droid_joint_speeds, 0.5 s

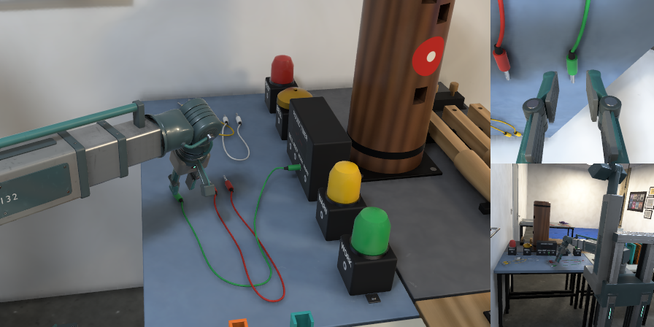R joints -30 87 57 57 25 -84 -84, 512 376 61, -16 40 -90, -93 -36 0, 28. Torso joints 606. Base. Camera 470 -678 792, 15 83 -54, 99 -17 1

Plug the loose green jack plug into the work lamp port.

[-0.05, -0.06, 0.003, 0.003, 0.00, 0.07, 0.02, 0.71, 0.000, 0.000, 0.000, 0.000]
